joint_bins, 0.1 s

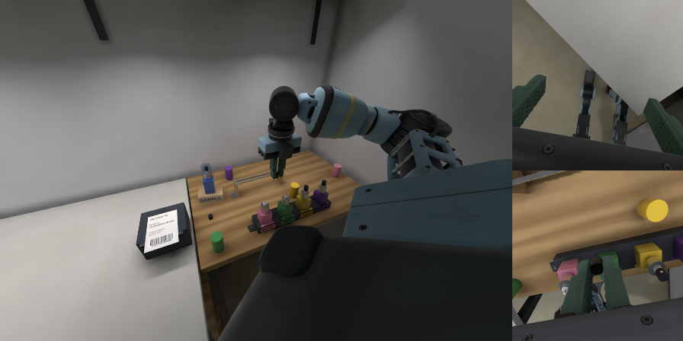R joints 83 95 -37 121 99 -100 62, 363 -474 152, 1 -1 -100, -57 -82 0, 14. L joints 151 34 -90 105 118 -99 73, 442 134 272, 0 0 -100, 0 -100 0, 110. Torso joints 341. Head -57 34. Camera 183 -74 460, 45 -69 -57, -84 -54 0

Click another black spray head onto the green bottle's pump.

130 138 123 139 132 135 130 0 128 128 128 128 128 128 128 255 128 128 128
